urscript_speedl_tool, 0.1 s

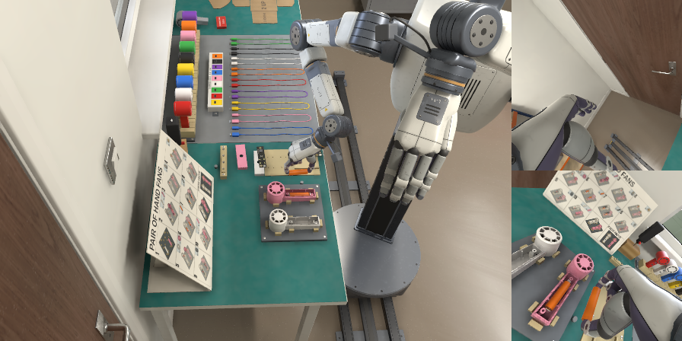R 175 1252 941, 0 100 0, -99 0 -10, 40, tips 15 9 125, 15 84 125, 6 45 63, -10 43 56, -22 42 51. L 242 584 453, 0 100 0, 41 0 91, 96, tips 15 12 123, 21 -106 124, 4 -106 125, -13 -107 122, -28 -104 102. Base. Camera 1342, 2 80 60, 100 -2 0

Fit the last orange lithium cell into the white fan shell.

speedl(in_tool([0.224, 0.006, 0.003, -0.01, 0.00, 0.09]), a=5) # right
rq_move(187) # right
set_thumb([0.000, 0.000, 0.000]) # right
set_index([0.000, 0.000, 0.000]) # right
set_middle([0.000, 0.000, 0.000]) # right
set_ring([0.000, 0.000, 0.000]) # right
set_little([0.000, 0.000, 0.000]) # right
speedl(in_tool([0.000, 0.000, 0.000, 0.00, 0.00, 0.00]), a=5) # left
rq_move(0) # left
set_thumb([0.000, 0.000, 0.000]) # left
set_index([0.000, 0.000, 0.000]) # left
set_middle([0.000, 0.000, 0.000]) # left
set_ring([0.000, 0.000, 0.000]) # left
set_little([0.000, 0.000, 0.000]) # left
set_base([0.000, 0.000, 0.00])
